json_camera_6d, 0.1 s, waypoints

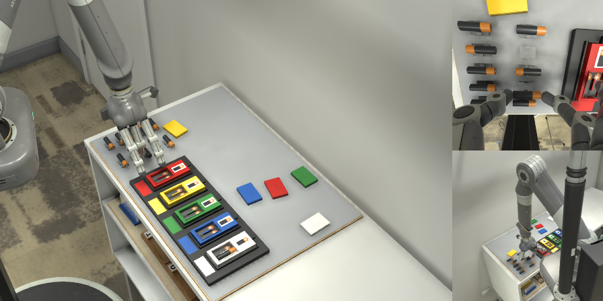R -258 -14 1741, 6 75 66, 55 53 -65, 47, tips 0 -37 176, 30 114 165, 0 33 178, -30 118 163. Base. Camera 1248, -2 -72 -69
{"arm": {"position": [-0.258, -0.014, 1.741], "rotation": [0.834, -0.398, 0.382, 0.548, 0.526, -0.650], "gripper": 0.047, "thumb": [0.000, -0.037, 0.176], "index": [0.030, 0.114, 0.165], "middle": [0.000, 0.033, 0.178], "ring": [-0.030, 0.118, 0.163]}, "base": [0.000, 0.000, 0.000]}

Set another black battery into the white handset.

{"arm": {"position": [-0.258, -0.014, 1.742], "rotation": [0.825, -0.408, 0.390, 0.561, 0.522, -0.642], "gripper": 0.032, "thumb": [0.000, -0.035, 0.175], "index": [0.030, 0.114, 0.165], "middle": [0.000, 0.029, 0.177], "ring": [-0.030, 0.114, 0.165]}, "base": [0.001, 0.000, 0.000]}
